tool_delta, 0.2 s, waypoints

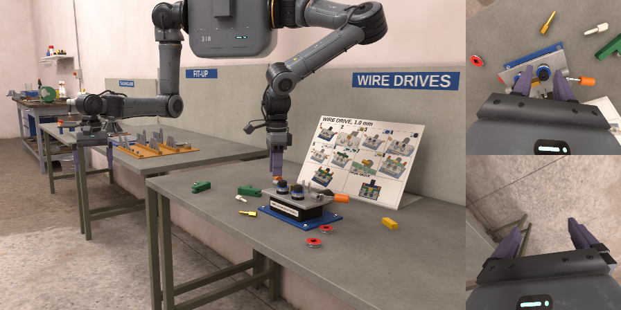R -471 305 1250, 0 100 -4, -92 -2 -40, 94. L 130 295 1146, 0 100 0, -5 0 100, 42. Base. Camera 442, 0 21 98, 100 1 0

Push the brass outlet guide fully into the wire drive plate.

R500500500 L506499500500500471500 B500500500
